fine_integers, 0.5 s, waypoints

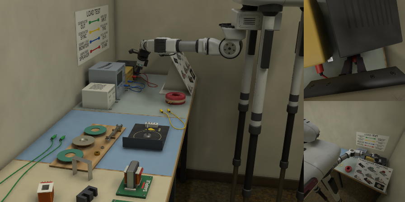R 758 -544 47, 27 -38 -89, -11 -93 36, 14. Base. Camera 515 1757 640, 6 -94 -33, -100 -7 1
75786,-54363,4702,27275,-742,4072,1361,0,0,0

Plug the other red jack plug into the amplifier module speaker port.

75824,-54354,4699,27272,-740,4081,3060,-43,22,-3
